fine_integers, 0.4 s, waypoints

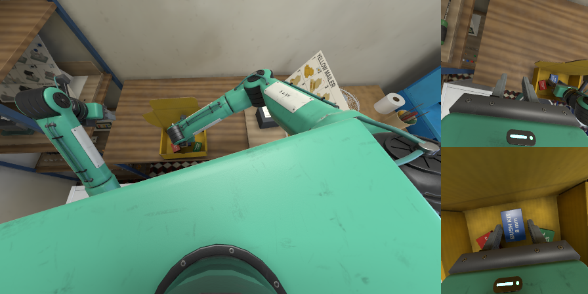R 518 51 25, 34 -7 -94, -22 -98 -1, 57. L 568 306 285, 41 -9 -91, -22 -98 0, 34. Base. Head -18 66. Camera 112 -17 771, 38 -12 -92, -31 -95 0
51844,5057,2490,30470,-3356,5410,5699,56766,30648,28460,30044,-3263,6594,3417,0,0,0,-3104,11579

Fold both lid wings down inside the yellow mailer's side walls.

51536,5132,5701,30434,-3373,5446,5699,57252,30229,28148,29548,-4620,6576,3417,-23,22,4,-3097,11578
